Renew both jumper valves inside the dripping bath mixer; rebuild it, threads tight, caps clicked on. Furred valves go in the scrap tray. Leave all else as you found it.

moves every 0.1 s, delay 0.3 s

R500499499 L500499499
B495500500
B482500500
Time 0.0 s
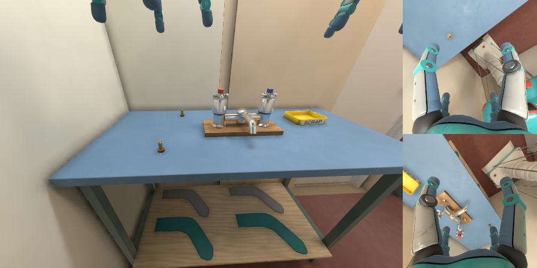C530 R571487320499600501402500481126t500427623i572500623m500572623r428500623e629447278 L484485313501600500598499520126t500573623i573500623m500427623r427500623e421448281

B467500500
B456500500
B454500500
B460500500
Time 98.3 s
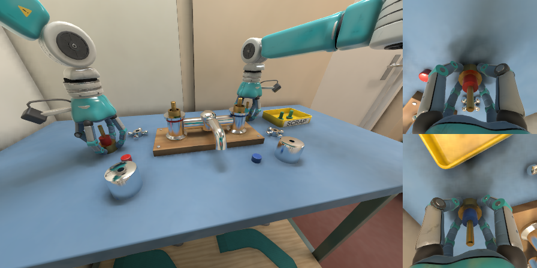C530 R544548373500600500418500443037t500475623i525500623m500525623r475500623e578483310 L439547325500600500401500483036t500526623i525500624m500476623r475500623e411446279

Rm500462472r537500472
R501500499 L500498500m500539471
R501493499 L500492500
R501486499501499500500e505491502 L502483500
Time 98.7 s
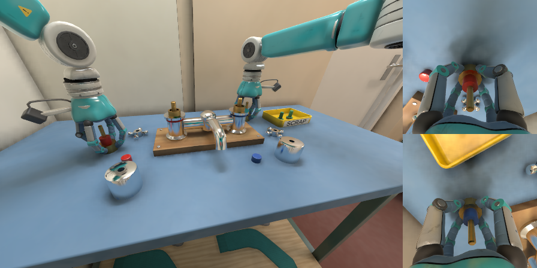C530 R544548373500600500418500443030t500478622i522500622m500522622r479500622e578483311 L439547325500600500401500483031t500523622i522500623m500477622r477500622e411446279

R500479499501492500500e506486501 L510472501500504500500
R500476497500485500500 L519465503500508500500
R499476497500481500500 L525463505500510500500
R498477496500481500500 L529463506500510500500
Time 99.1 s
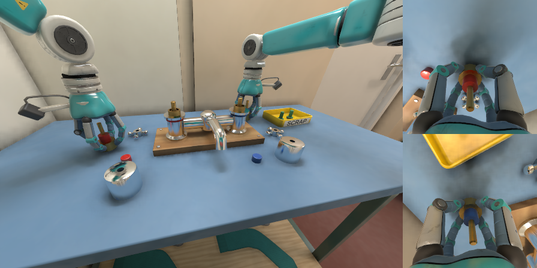C530 R544545373500600500418500442030t500479622i522500622m500522623r479500622e579481310 L439544325500600500401500483031t500523622i522500623m500477622r477500622e411444278

R497478494500481500500 L531464506500510500500
R497478493500481500500 L532464506500510500500
R497479492499481500500 L533466506500510500500
R496479492499481500500 L534467507500510500500
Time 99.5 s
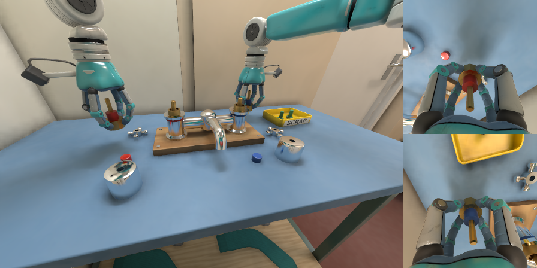C530 R544536372500600500436500423030t500479622i522500622m500522623r479500622e582476311 L449529327500600500400500497031t500523622i522500623m500477622r477500622e415437277

R496479490500481500500 L536469507500510500500
R495480489500481500500 L537471507500510500500
R495481488500481500500 L537479507500510500500
R494482488500481500500 L535487507501509500500
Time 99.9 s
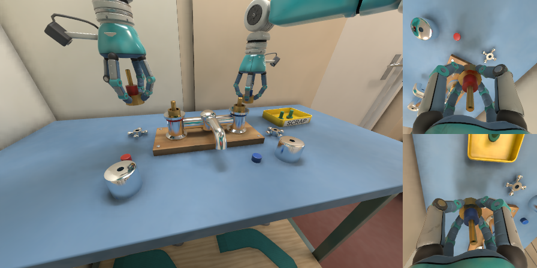C530 R542527369500600500460500408030t500479622i522500622m500522623r479500622e584472311 L464515330500600500401500512031t500523622i522500623m500477622r477500622e424434277

R494482487499481500500 L525501504500509500500t500470481i460499470r539499471
R494483486499481500500e504488499 L513510501500509500500
R493484486500481500500e506489498 L504509500500506499500i460499470r539499471
R492484485500481500500 Lt500470480i460499470r539499471
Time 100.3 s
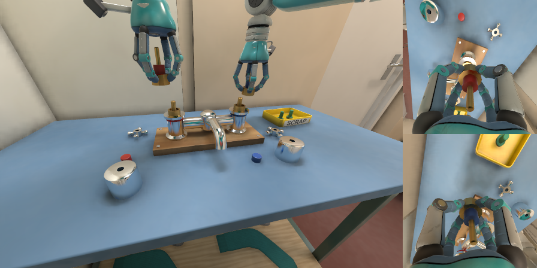C530 R540520365500600500488500401030t500479622i522500622m500522623r479500622e587469310 L479507334500600500403500526031t500523622i522500623m500477622r477500622e436435278

R492485484499481500500 L500498499501500500500i460499470r539499471
R492486484499481501500 Li460498470r539498471
R492486484500481501500 Li460498470r539498471
R492487483500481500500 Li460498470r539498471
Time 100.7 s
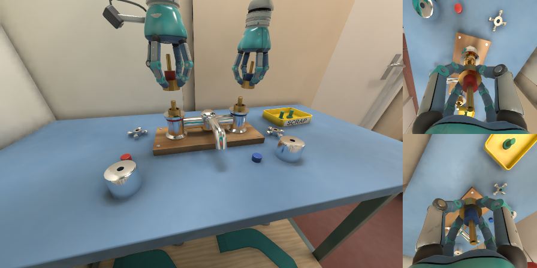C530 R537513359500600500517500401030t500479622i522500622m500522623r479500622e589464309 L483510334500600499406500535031t500522622i522500623m500477622r477500622e439439280

R491489482500481500500 Li460498470r539498471
R491491481500481500500 Li460498470r539498471
R491494481500481500500 Li460498470r539498471
R491498482500481500500 Li460498470r539498471
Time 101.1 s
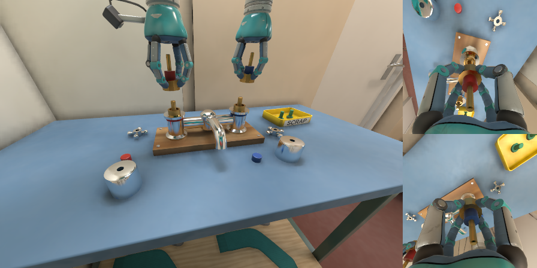C530 R533508353500600500544500410030t500479622i522500622m500522623r479500622e590462309 L483510334500600500406500534031t500522622i522500623m500477622r477500622e439438280

R493505485499481500500 Li460498470r539498471
R495510488499483500500 Li460498470r539498471
R497507493500489500500 Li460498470r539498471
Li460498470r539498471
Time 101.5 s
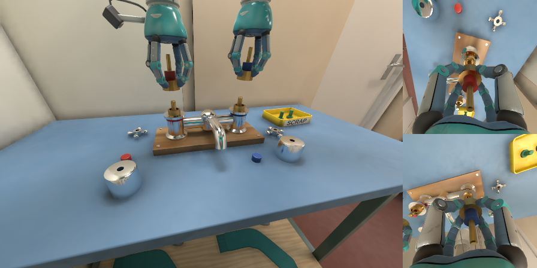C530 R529506345500600500568500427030t500479622i522500622m500522623r479500622e590462309 L483510334500600500406500534031t500522622i522500623m500477622r477500622e439438280

Li460498470r539498471
Li460498470r539498471
Li460498470r539498471
Li460497470r539497471
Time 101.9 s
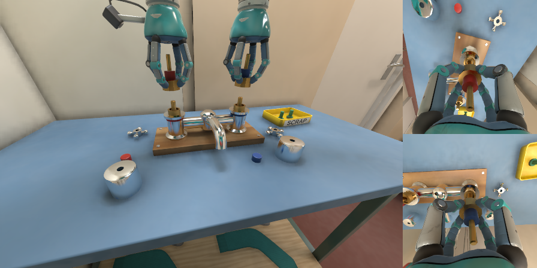C530 R527510342500600500580500439030t500479622i522500622m500522623r479500622e591464309 L483510334500600500406500534031t500522622i522500623m500477622r477500622e439438280

Li460497470r539497471
Li460497470r539497471
R500500499 L500499499i460497470r539497471
R500507499e500500500 L500507499i460497470r539497471
R500514499 L500516498i460497470r539497471
R500517499 L500520498i460497470r539497471
R500519499 L500519499i460497470r539497471
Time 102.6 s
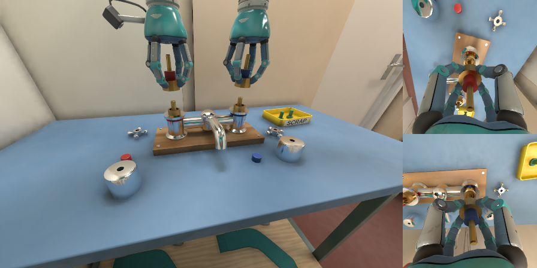C530 R527511342500600500579500439030t500479622i522500622m500522623r479500622e591464309 L483510334500600500406500534031t500522622i522500623m500477622r477500622e439439280

R500516499 L500516499i460497470r539497471
R500512498 L500512498i460497470r539497471
R500508498 L500508498i460497470r539497471
R500505499 L500505499i460497470r539497471
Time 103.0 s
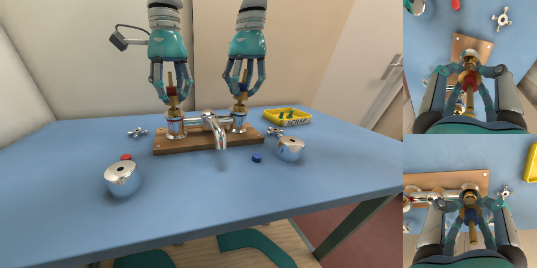C530 R527519342500600500579500439030t500479622i522500622m500522623r479500622e591467309 L483519334500600500406500534031t500522622i522500623m500477622r477500622e439442281

R500502499 L499503499
Lt500471482m500539471
hold
hold
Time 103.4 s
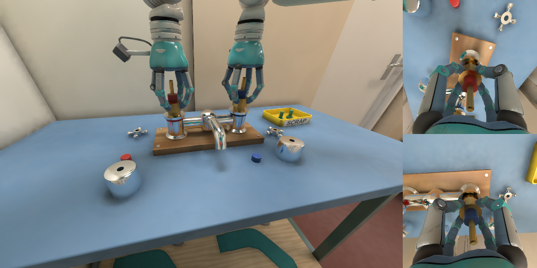C529 R527522343500600500579500439030t500479622i522500622m500522623r479500622e591470309 L483523334500600500406500534031t500522622i522500622m500477622r477500622e439445282

L499502499499523500500
R500501499500504500500 L499502499499546500500
R500501499500523500500 L499502499499555500500
R500501499500543500500 L500502499499557500500
R500501499501554500500 L500502499499557499500
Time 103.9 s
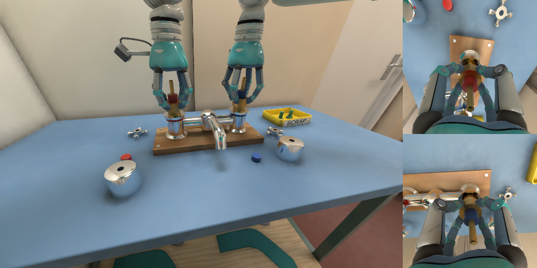C529 R527522343500600500579500438030t500479622i522500622m500522623r479500622e591470309 L483523334500600500416500554031t500522622i522500622m500477622r477500622e439446282

R500500500501556500500e500499500 L500502499499557499500
R500500499501556501500 L500502499499556500500
R500500499502556501500 L500502499499556500500
R500500499502556500500 L500502499499557499500
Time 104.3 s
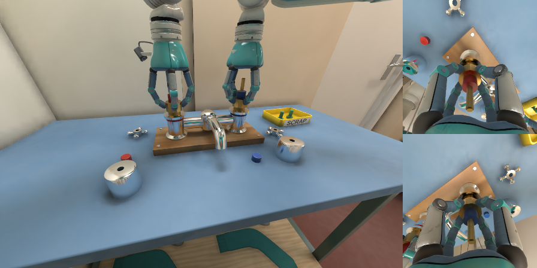C530 R527523342501600499527499404030t500478622i522500622m500522622r479500622e591470309 L483523334500600500483500599031t500522622i522500622m500477622r477500622e436449283

R500500499502556499500 L501502499499557500500
R500500499502556499500e500498500 L501502499499557500500
R500500499502555499500 L501502499499556500500
R500500499502556499500 L501502499499556500500
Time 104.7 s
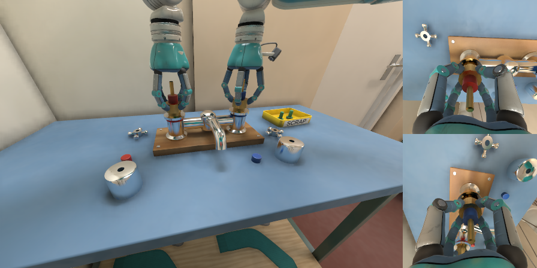C530 R527523343500600499447499415030t500478622i522500622m500522622r479500622e591471309 L483523335500600500561500579031t500522622i522500622m500477622r477500622e434453284

R500500498501556499500 L501502499499557500500
R500500498501556498500e500498500 L501502499499557500500
R500500498501555498500 L501502499499557500500e500505500
R499500498501555498500 L501502498499557500500
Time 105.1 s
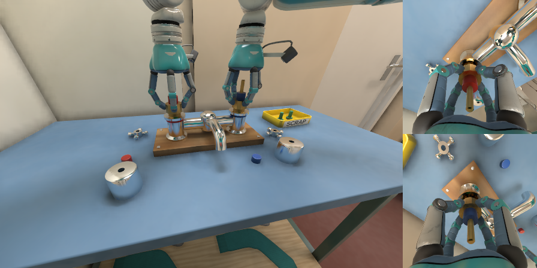C530 R527524343499600499402498481030t500478622i522500622m500522622r479500622e591471309 L483524335500600500600500509031t500522622i522500622m500477622r477500622e432456285

R499500499500556498500 L501502498500556500500
R499500499500556498500 L501502498500556500500
R499500499500556498500 L501502499499557500500
R499500499499556499500e497499501 L501502499499557501500
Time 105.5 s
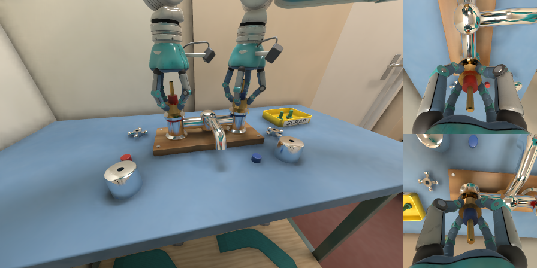C530 R527523342498600501420498559030t500478622i522500622m500522622r479500622e592470309 L483524335500600500574500432031t500522622i522500622m500477622r477500622e431458285

R499500499499556499500 L501502499500557500500
R499500499499555499500 L500502499500557500500
R499500499499555499500 L500502499500553500500
R499500499499556499500e496500501 L501502499500533500500
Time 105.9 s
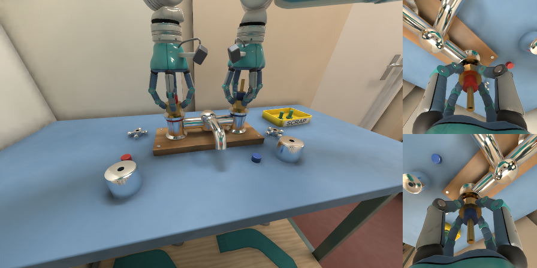C529 R527523342499600501490499599030t500478622i522500622m500522622r479500622e592471309 L483524334500600500500500400031t500522622i522500622m500477622r477500622e431460285

R499500499498552500500 L501501499500513500500
R499500499498533500500
hold
hold
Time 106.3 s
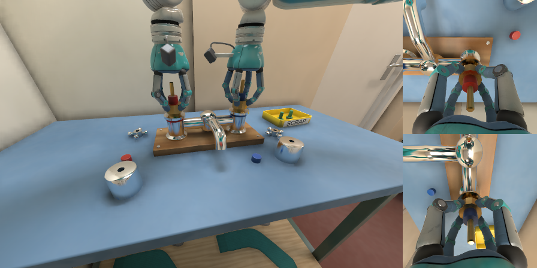C530 R527524342500600502566498575030t500478622i522500622m500522622r479500622e592471309 L483524334500600500444500417031t500522622i522500622m500477622r477500622e430462285

R500500499499500501500
hold
hold
Rt500527482m500463471 Lt500477487i468500480m500532480r532500480
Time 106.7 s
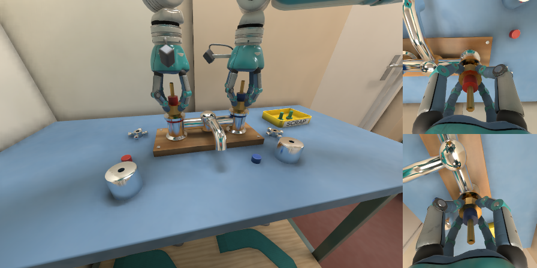C530 R527524342501600501579499561030t500478622i522500622m500522622r479500622e591471309 L483524334500600500443500418031t500522622i522500622m500477622r477500622e430462285

R499499499t500520489i471500482m500471482r529500482 Lt500492497i488500495m500512495r513500495
Rt500504497i491500495m500491495r508500495 Lt500501500i501500500m500499500r499500500
R499499499498496501500t500492501i508500501m500508501r492500501 Lt500502500i502500500m500498500r498500500
R500499499498477501500t500490501i511500501m500511501r489500501 Lt500503500i503500500m500497500r498500500
R500499499499456500500t500489502i512500502m500512502r487500502 L500501499500496500500t500503500i503500500m500496500r497500500
R501499500499446500500t500494501i508500501m500510501r492500501e500497500 L500500499500477500500t500506500i508500500m500493500r494500500
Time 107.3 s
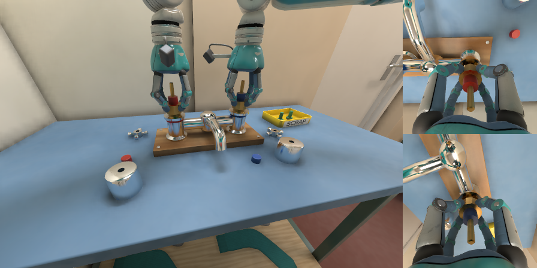C530 R527524342501600501579499561031t500477622i522500622m500522622r479500622e591471309 L483524334500600500443500418035t500524622i523500623m500476623r475500623e430462285

R500498500499444500500t500499500i502500500m500503500r497500500 L500499499500456500500t500506500
R500498500500444500500m500499500 L500498499500446501500m500496500
R500498499500444501500r501500500 L500498499500445501500t500502501i502500501
R500498499499444500500m500498500 L501498499501445500500t500500501
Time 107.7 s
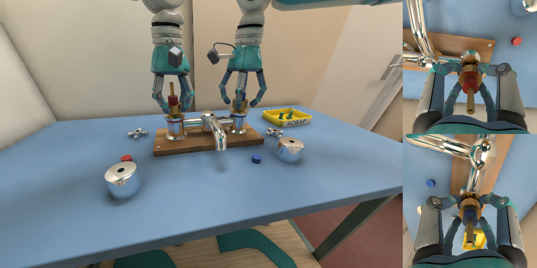C530 R527524342500600500527500596053t500467623i533500623m500534624r467500623e591471309 L483525334500600500463500407044t500529622i528500623m500471623r471500623e430462285

R500499499499444500500 L500498499501444500500e500494499
R500499499500444500500e500498500 L499498499500444500500
R501498499500445500500 L500498499500444500500
R501498499500445500500 L501498499501445500500
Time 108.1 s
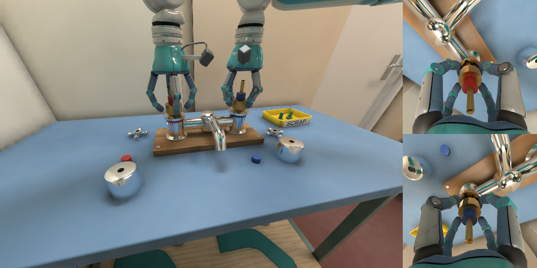C530 R527524342500600500447500585051t500468623i532500623m500532623r468500623e591471309 L483525334500600500543500410050t500532623i532500623m500468623r468500623e431460285

R500499499499444500500 L500500499501445501500
R500498499499444500500 L500498499500444500500
R500499499500444500500 L500498499500444500500
R500499499500444500500e501498500 L499498499500444500500e504492499
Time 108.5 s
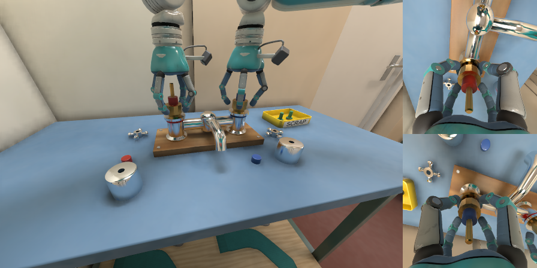C530 R527524342500600500402500519050t500468623i532500623m500532623r468500623e591471309 L483525334500600500595500470050t500532623i532500623m500468623r468500623e432458285

R500499499500445500500 L500498499501445501500
R501498499499445500500 L500498499501445501500
R500498499499444500500 L500498499500444500500
R500498499500444501500 L500499499500444500500
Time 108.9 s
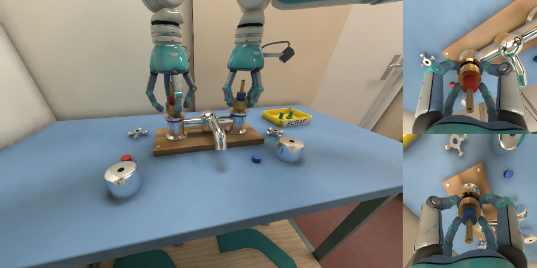C530 R527524342500600500420500440050t500468623i532500623m500532623r468500623e591470309 L483524334500600500586500551050t500532623i532500623m500468623r468500623e433455285

R500498499500444501500e501498500 L500499499501444501500
R501499499500445500500 L501498499501445501500
R500498499500445500500 L500498499500445500500
R500498499500444500500 L499498500500444500500
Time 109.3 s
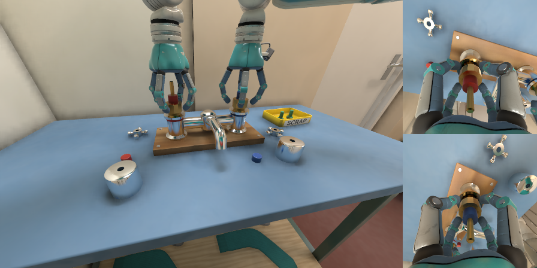C530 R527523342500600500490500401050t500468623i532500623m500532623r468500623e591471309 L483524334500600500521500598050t500532623i532500623m500468623r468500623e434452284

R500499499499448500500 L500498499500444501500e508490497
R500499499499467500500 L500498499501444501500
R500499499500488500500 L500498499501448500500
R500499499 L500499499500468500500
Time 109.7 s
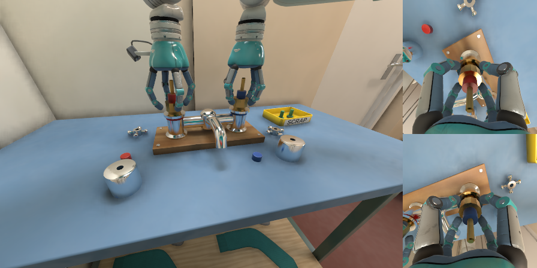C530 R527523342500600500566500425050t500468623i532500623m500532623r468500623e591470309 L483523334500600500442500582050t500532623i532500623m500468623r468500623e436448283

L500498499500488500500
hold
hold
R500499499t500504500i496500500m500495500r504500500 L500499499t500495500i495500500m500503501r504500501
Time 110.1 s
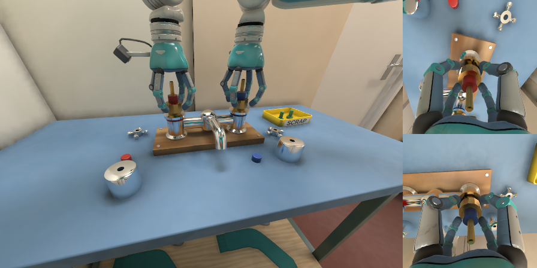C530 R527523342500600500579500439050t500468623i532500623m500532623r468500623e591470309 L483523334500600500406500535050t500532623i532500623m500468623r468500623e439445282

Rt500505500i495500500m500494500r505500500 L500500499i494500500m500504501
Rr505500500 Lt500495500r505500500
R500499499t500505500i495500500m500494500r505500500 Lt500495500i494500500m500505500r506500500
Rt500505500i495500500m500494500r505500500 Lt500495500i494500500m500506500r506500500
Rt500505500m500494500r505500500 L501499499500504500500t500495500i494500500m500506500r506500500
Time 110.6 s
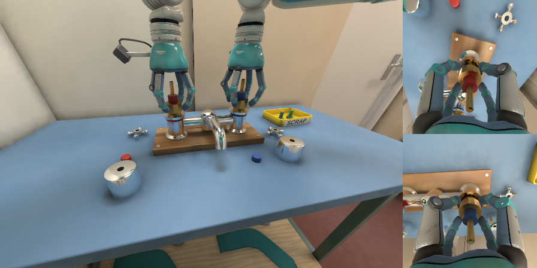C530 R527524342500600500579500439045t500471623i530500623m500529623r471500623e591470309 L483523334500600500406500534045t500528623i529500624m500470623r470500624e439445282

Rt500499500i498500500m500499499r505500500 L501499499500523500500t500494498i491500497m500509497r510500497
R500499499500504500500t500512495i484500493m500482492r516500493 L501499499500544500500t500482491i474500486m500526487r527500486
R500499499500523500500t500523487i468500481m500466479r531500481 L501499499499554500500t500471482i461500472m500539473r539500472
R500499499501543500500t500527484i463500476m500462474r536500475 L501499499499556499500t500469479i459500467m500541469r542500467
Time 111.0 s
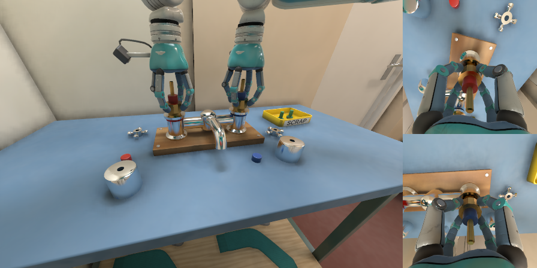C530 R527524342500600500579500439037t500475623i526500623m500525624r475500623e591470309 L483524334500600500407500536038t500525624i525500624m500473624r473500624e439446282

R500499499501553500500t500522489i470500483m500468481r530500482e500498500 L501498499500556499500t500470480i460500469r542500468
R500499499501556500500t500523488i468500481m500469481r531500481 L502498498500556499500t500472481i461500470
R500500499501556500500t500525485i465500477m500465476r533500478 L502498497500556500500t500473482i462500471r542500469
R500500499501556499500t500526484i464500475m500463474r534500476 L502500497499556500500i463500473
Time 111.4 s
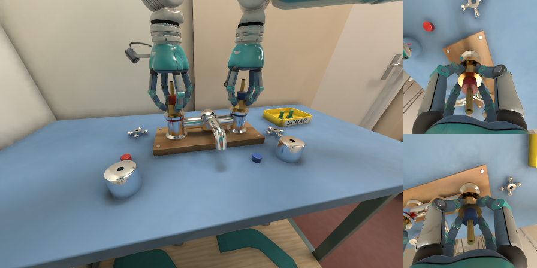C530 R527524342500600500555500417031t500477622i523500622m500522622r478500622e591471309 L482524334500600500454500589033t500522622i522500622m500475623r475500623e436449283

R500500499501556499500t500529482i461500471m500461470r537500472 L501501497499556500500t500473482i462500470m500539471r539500471
R500500498501556499500e500498500 L501501497500556499500
R500500498501556499500 L500501497500556499500
R500500498501555499500 L500501497500556500500
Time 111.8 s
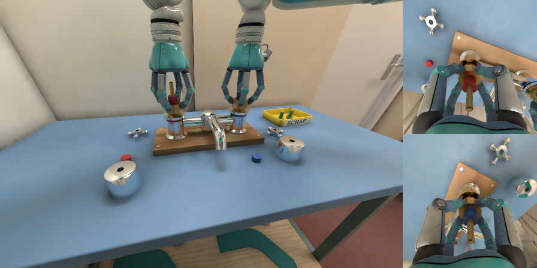C530 R527524342499600499476499403031t500477622i522500622m500522622r479500622e591471309 L483523335500600500535500594030t500521622i520500622m500477622r477500622e434452284

R500500498501555499500 L500501497500556500500
R500500498501556499500 L499501497500556499500
R500500498501556498500e498499501 L499501497500556499500
R500500498500556498500 L499501498499556499500e498503500
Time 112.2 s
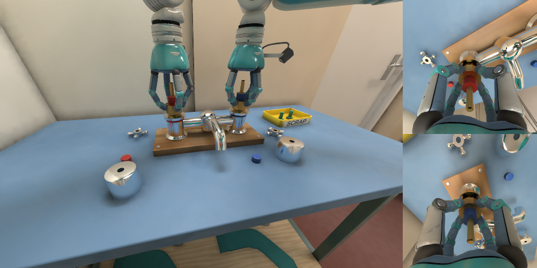C530 R527524342499600499412499452031t500477622i522500622m500522622r479500622e591471309 L483524335500600500593500538030t500521622i520500622m500477622r477500622e433456285

R499500499500556499500 L498501498499556499500
R499500499500556499500 L498501498500555499500
R499500499500555499500 L498501499499555500500
R499500499500555499500 L498501499499556500500
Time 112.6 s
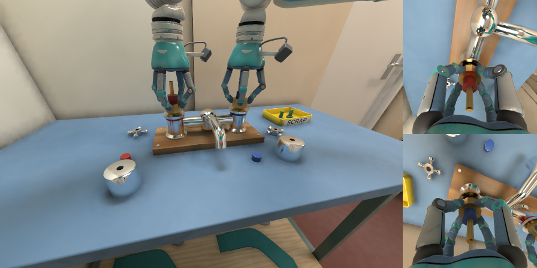C530 R527523342499600500405499532031t500477622i522500622m500522622r479500622e592470309 L483523334500600500590500457030t500521622i520500622m500477622r477500622e432457285

R499500499500556499500 L498501500499556499500
R499500499499556499500e497499501 L499500500499556499500
R499500499499556499500 L499500501499556500500
R499500499499556499500 L499500501499552500500
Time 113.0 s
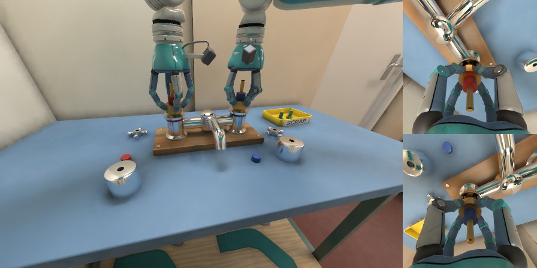C529 R527524342499600501459499591031t500477622i522500622m500522622r479500622e592471309 L483524334499600501530501405030t500521622i520500622m500477622r477500622e431459285

R500500499499556500500 L500500501499532500500
R500500499500552500500 L500500501499512500500
R500500499499532500500
R500500499499512500500
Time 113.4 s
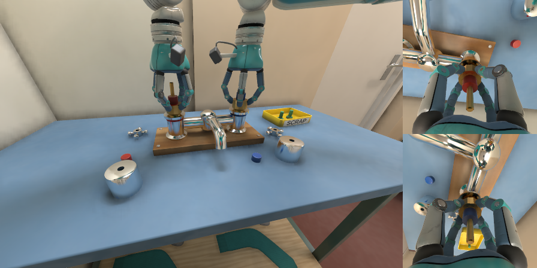C529 R527524342500600501540499592031t500478622i522500622m500522622r479500622e591471309 L483524334500600501452501413031t500521622i520500622m500477622r477500622e430461286

hold
hold
R500499499t500528482i463500472 Li463500472m500538472
Rt500521488i471500482m500470480r529500481 L501499501t500481489i471500482m500530482r530500482
